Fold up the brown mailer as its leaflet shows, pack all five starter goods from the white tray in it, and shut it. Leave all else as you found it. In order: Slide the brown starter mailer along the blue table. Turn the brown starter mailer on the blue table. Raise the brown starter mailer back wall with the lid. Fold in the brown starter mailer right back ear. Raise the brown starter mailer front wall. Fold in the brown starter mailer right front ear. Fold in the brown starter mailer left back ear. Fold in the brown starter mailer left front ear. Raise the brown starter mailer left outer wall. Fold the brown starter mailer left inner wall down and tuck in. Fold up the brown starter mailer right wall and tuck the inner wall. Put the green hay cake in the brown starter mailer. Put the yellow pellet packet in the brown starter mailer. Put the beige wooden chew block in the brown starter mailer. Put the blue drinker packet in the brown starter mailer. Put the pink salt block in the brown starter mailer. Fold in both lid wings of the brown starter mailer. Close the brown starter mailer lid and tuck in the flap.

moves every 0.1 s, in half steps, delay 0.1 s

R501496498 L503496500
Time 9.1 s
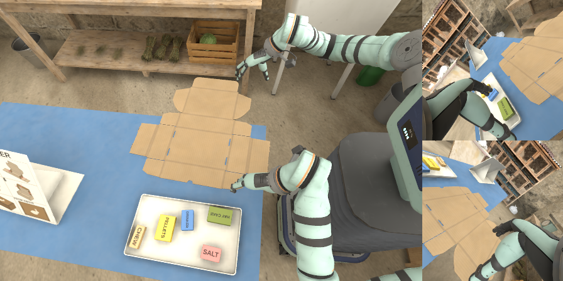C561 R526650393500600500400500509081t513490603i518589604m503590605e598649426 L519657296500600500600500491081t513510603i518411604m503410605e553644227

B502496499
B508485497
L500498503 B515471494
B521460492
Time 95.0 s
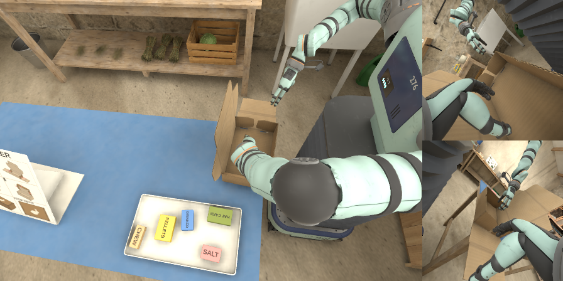C561 R560684399478597497446485417081t513489603i518590604m504589605e639634465 L518690338485599504475500403061t512498604i518424605m503424605e529588275

R548534513534462548500e564484490 L504554498
R534562505530468550500e553508479 L502538497499500502500
R521590496523474549500e537536467 L501526498496498502500
R509596494516482539500e520550463 L501518498
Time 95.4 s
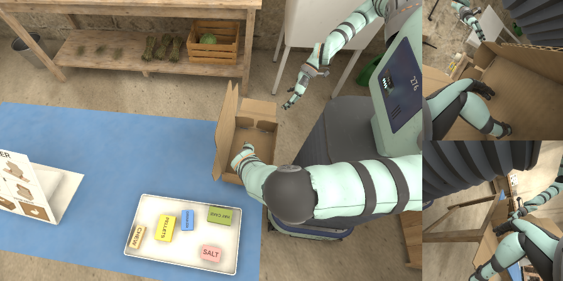C561 R567696401443582508475491404081t513489603i518590604m504589605e650635461 L519700339485599504475500403061t512498604i518424605m503424605e529596275

R497586498508492526500e505550466
R493552500503498512500e498532479 L497516498494500501500
Re499512492
Li502498500
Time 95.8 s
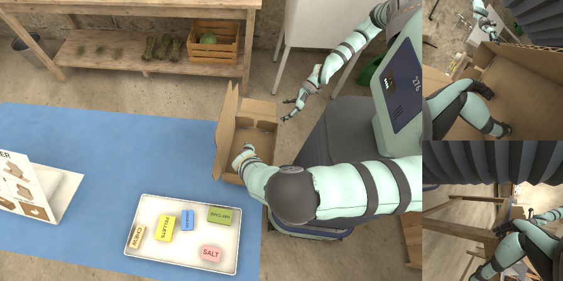C561 R567710401429570508482493402081t513489603i518590604m504589605e651642456 L519700339485599504476501403061t512498604i517425605m503424605e529597275

hold
L500516497i502498501
Li502497501
R496498499
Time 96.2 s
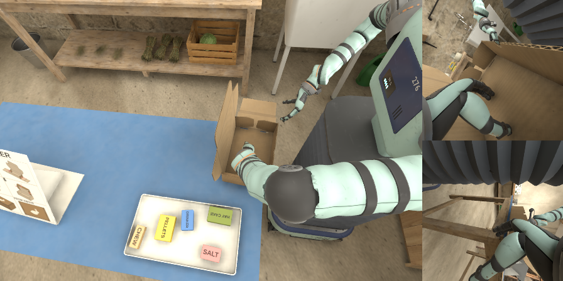C561 R567710401430571508482493402081t513489603i518590604m504589605e651642456 L519700339485599504476501403061t512498604i517425605m503424605e529597275

R493498500
hold
hold
Li503497500
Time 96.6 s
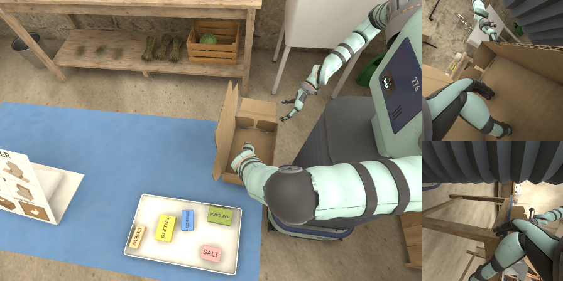C561 R566710401430571508482493402081t513489603i518590604m504589605e650642456 L519700339485599505476501403061t512498604i517424605m503424605e529597275

hold
R484496501502500501500t500510501i500494501m500495500
R459494502t500515501i500489501m500489500 Li503496501
R452480501497496498500t500514501i500488501m500488500 Lt500500501
R464456501488488496500t500505500i500490500m500489500
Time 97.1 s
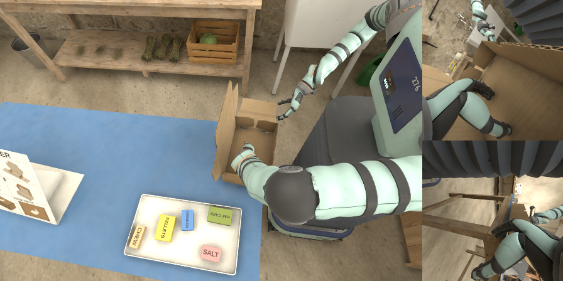C561 R561709401429570508482494402069t513500604i518581605m504582605e648644456 L519700339485599505476501403061t513498604i517424605m503424605e529597275

R474442501481482496500t500503500i500495500m500495500
R476442499475478494500t500502500i499500500m499500500 Li502496500
R475448504474480495500t500510500i500497500m499498500e374396549 Lt500492500i500503500m501503500
R476456505478484496500t501517499i500491500m498495500e409420525 Lt501481499i500510500m501506500
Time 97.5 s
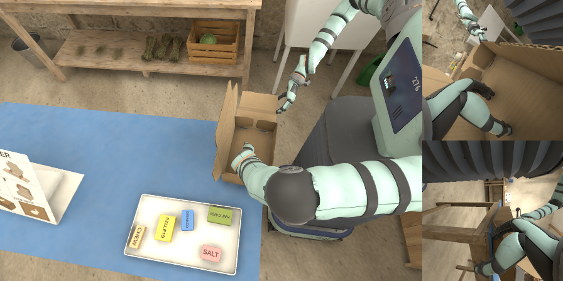C561 R555697400432572486497477403057t513506605i517575605m505577605e621623471 L519700339485599505476501403061t513498605i516424606m503425605e529597275

R480462500480484497500t501523497i500486499m498492499 Lt502470496i501518499m500510499
R482464494478486499500t500494500i500501500m498498500 Lt502473496m500507499
R475458487477484498500 Lt502486499i502513500m500501500
R461446476474480498500 Lt500505501i502508500m500496501
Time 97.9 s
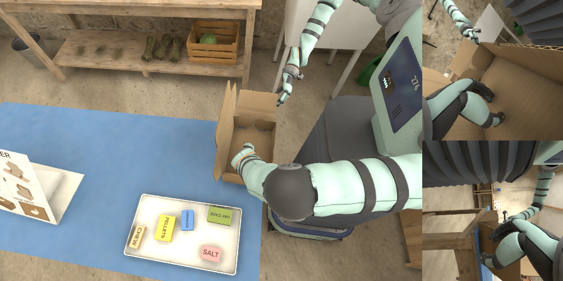C561 R551689399436569467507462408045t513513605i517570605m504571605e609614472 L519700340485599504476501403030t514473602i515427605m503433604e529597276

R443446465477482498500m499503500 Lt499520502i502502500
R430452460482488497500m499503500 Lt499524501i502497500m500492500
R425462464492496497500 Lt500527500i503497500m500494500
R424470468504504498500 Lt501526499i503497500
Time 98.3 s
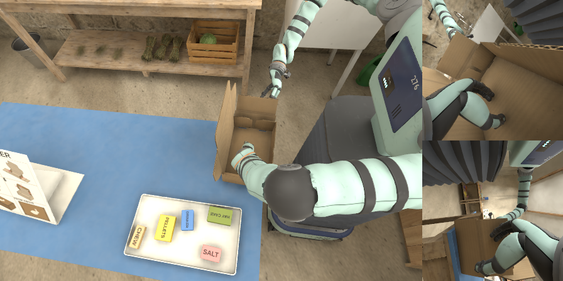C561 R536679391441565452515450414055t513506605i518573605m503573605e595612469 L519700339485599504476500403049t512486604i515425605m503425605e529597276

R437478468512508497500 Lt502524498i503497501
R455482464515512496500 Lt502515498
R470486460514510498500 Lt500498501i504499501
R480494460508506499500 Lt499491502i504500501
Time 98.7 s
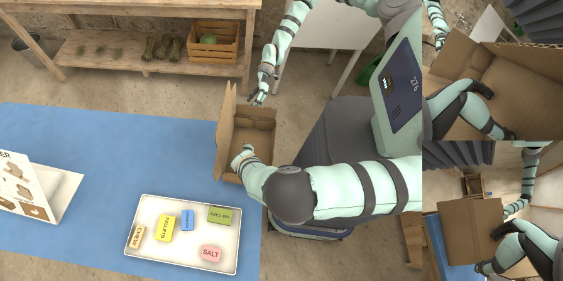C561 R525676384440571463508459409055t513506605i518573605m503574605e588612466 L519700339485599505476501403073t513509603i515422605m503424605e529597275

R485500459504504498500 Lt499489502
R490504460507506498500i500502500m501499500 Li505501501
R493508462508506499500i500504500 Lt500495500
R494514468508506499500i500506500 Lt500495500
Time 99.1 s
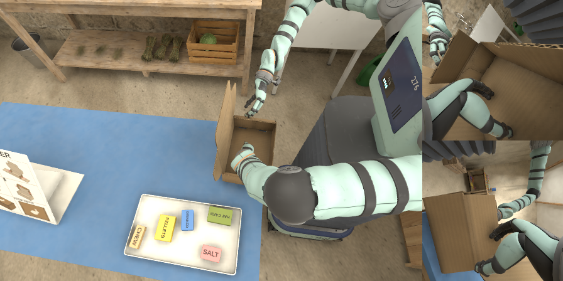C561 R523677376440573468504463407053t513506605i517569605m503574605e585618463 L519700339485599505476501403064t512500605i516423605m503424605e529597275

R496518475510506497500m500499500 Li506501501
R498516479511508498500i501506500 Lt501496500
R501516486511508498500
R503516490512510497500
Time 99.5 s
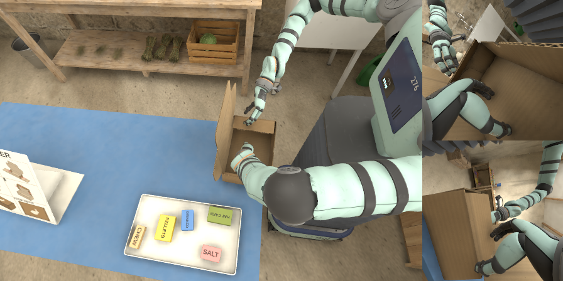C561 R522681372439576477498470405056t513506605i517574605m504573605e585625460 L518700339485599505476501403061t512497604i517423606m503424605e529597275

R503518492515510496500e511540486 Li506502500
R502520491515510496500e509542484
R500514493511508498500e504530485
R501506496506504499500i501500500
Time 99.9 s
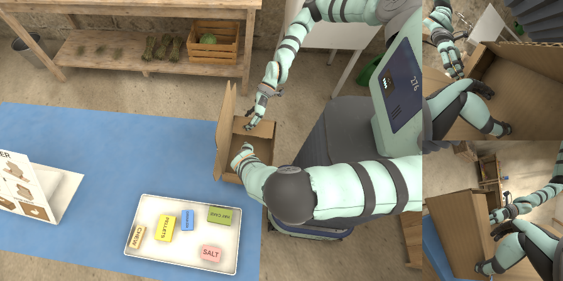C561 R522685371440579489491479403056t513506605i518576605m504573605e587633457 L518700339485599504477501403061t513497604i517423605m503424605e529597275

R501500498503502500500i501499500
Ri501498500 Lt500499500
hold
R499506502504500498500t500505500i500495500m500495500 Lt500499501i505503501
